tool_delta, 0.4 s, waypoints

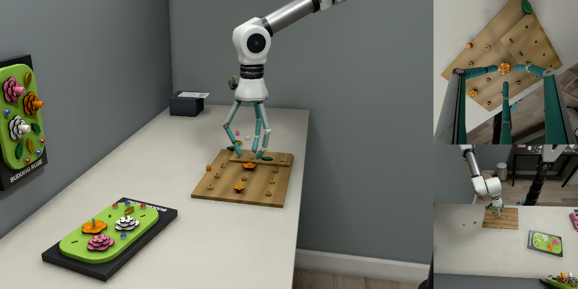R 88 416 1064, 1 100 0, 100 -1 10, 44, tips 0 -28 199, 24 14 199, -25 14 200. Base. Camera 1260, 0 35 94, 100 1 0

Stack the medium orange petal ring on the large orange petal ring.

R499499535500500500501t500500500i500500500m500500500 B500500500
